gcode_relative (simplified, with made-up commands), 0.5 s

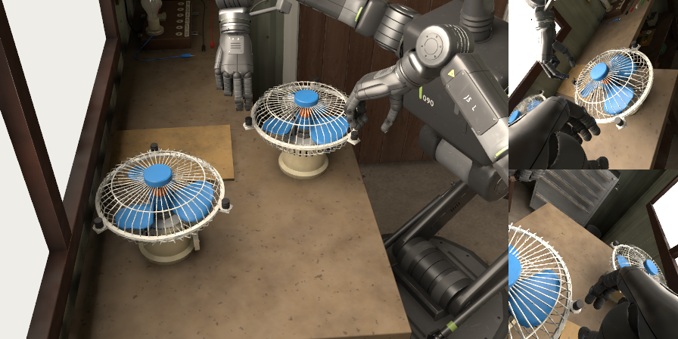R 512 -177 1011, 0 2 -100, 49 87 1, 31, tips 14 24 124, 24 69 125, 7 70 125, -10 40 66, -21 39 60. L 354 59 1042, 0 1 -100, -48 88 1, 29, tips 15 -25 125, 21 -69 125, 4 -69 125, -12 -70 121, -27 -72 109. Base. Camera 997 760 1698, -37 -67 -64, -87 48 -1

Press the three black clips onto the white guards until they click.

T1 G91 G1 X-0.4 Y0.1 Z-3.6 A0.0 B0.0 C-0.4 S30.6
T2 G91 G1 X-4.5 Y-24.8 Z-33.7 A-0.3 B-0.1 C0.8 S30.0
